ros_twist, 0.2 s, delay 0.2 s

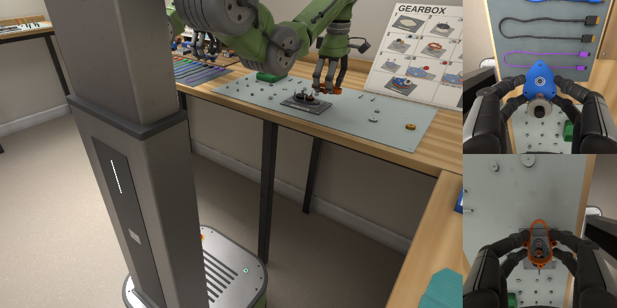R 409 -226 931, 0 0 -100, -100 1 0, 27, tips 18 -22 145, 18 21 145, -18 28 146, -18 -28 146. L 422 277 942, 0 0 -100, 100 -1 0, 42, tips 19 29 146, 18 -29 146, -18 -28 146, -18 28 146. Base. Camera -403 -536 1246, 63 54 -55, 64 -77 -2

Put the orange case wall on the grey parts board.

right_twist: {linear: {x: -0.011, y: -0.098, z: -0.127}, angular: {x: 0.00, y: 0.00, z: 0.00}}
right_gripper: {position: 0.012}
right_thumb: {thumb_x: 0.000, thumb_y: 0.000, thumb_z: 0.000}
right_index: {index_x: 0.000, index_y: 0.000, index_z: 0.000}
right_middle: {middle_x: 0.000, middle_y: 0.000, middle_z: 0.000}
right_ring: {ring_x: 0.000, ring_y: 0.000, ring_z: 0.000}
left_twist: {linear: {x: 0.000, y: -0.002, z: 0.000}, angular: {x: 0.00, y: 0.00, z: 0.00}}
left_gripper: {position: 0.027}
left_thumb: {thumb_x: 0.000, thumb_y: 0.000, thumb_z: 0.000}
left_index: {index_x: 0.000, index_y: 0.000, index_z: 0.000}
left_middle: {middle_x: 0.000, middle_y: 0.000, middle_z: 0.000}
left_ring: {ring_x: 0.000, ring_y: 0.000, ring_z: 0.000}
cmd_vel: {linear: {x: 0.000, y: 0.000}, angular: {z: 0.00}}
